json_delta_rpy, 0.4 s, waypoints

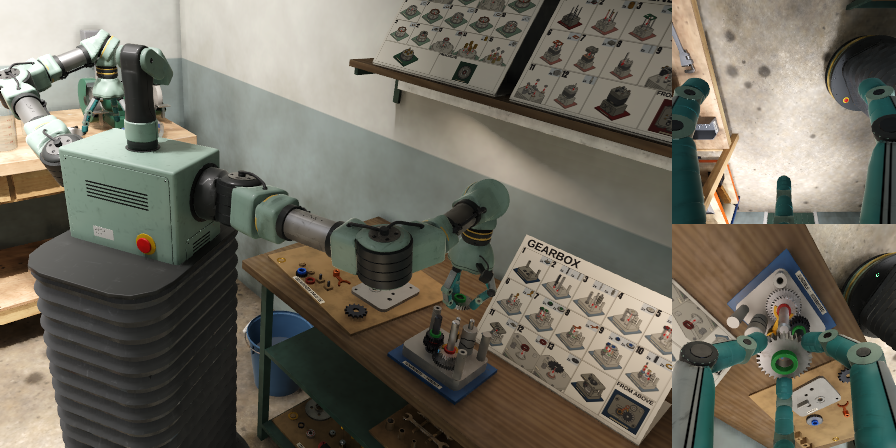R 151 -696 207, 0 0 -100, 11 99 0, 45, tips 0 -26 145, 23 14 145, -33 20 146. L 460 449 321, 0 0 -100, 0 -100 0, 142, tips 0 82 147, 71 -41 147, -71 -41 147. Base. Camera -868 -699 842, 86 25 -44, 32 -94 9

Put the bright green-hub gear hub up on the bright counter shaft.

{"right": {"position": {"x": -9.5, "y": -4.2, "z": -67.2}, "rotation": {"roll": 0.0, "pitch": 0.0, "yaw": -0.1}, "grip": 0.22, "thumb": {"thumb_x": 0.0, "thumb_y": 10.5, "thumb_z": -3.8}, "index": {"index_x": -13.5, "index_y": -5.9, "index_z": -5.1}, "middle": {"middle_x": 17.8, "middle_y": -10.7, "middle_z": -6.0}}, "left": {"position": {"x": 0.1, "y": 0.0, "z": -0.1}, "rotation": {"roll": 0.1, "pitch": 0.0, "yaw": 0.0}}}
